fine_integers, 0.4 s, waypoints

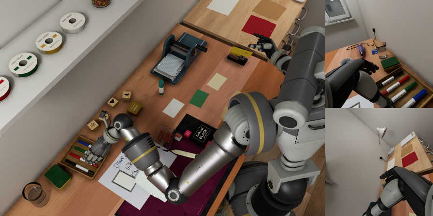R 576 -16 321, 59 80 0, 79 -58 -22, 60, tips 13 -11 103, 13 88 104, 5 36 63, -8 33 56, -18 32 50. L 315 705 128, 32 33 -89, 70 -71 0, 81, tips 13 10 103, 18 -89 104, 3 -89 105, -11 -90 102, -24 -88 86. Camera -279 543 1267, 54 -11 -84, -21 -98 -1
57552,-1599,32134,-16828,-6253,-15080,6010,1271,-1062,10321,1335,8774,10434,477,3642,6285,-847,3316,5612,-1810,3234,5027,31536,70479,12833,-26693,-10959,-6479,8060,1260,1029,10332,1775,-8900,10427,333,-8949,10526,-1056,-9012,10209,-2360,-8788,8574

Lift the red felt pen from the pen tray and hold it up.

57573,-1608,32124,-16826,-6250,-15078,4888,1275,-322,10431,1310,7988,10559,475,3640,6274,-850,3325,5596,-1818,3255,5036,31796,71401,11559,-26698,-11519,-5944,7439,1262,300,10440,1773,-8149,10542,333,-8235,10525,-1056,-8186,10211,-2360,-8288,8874
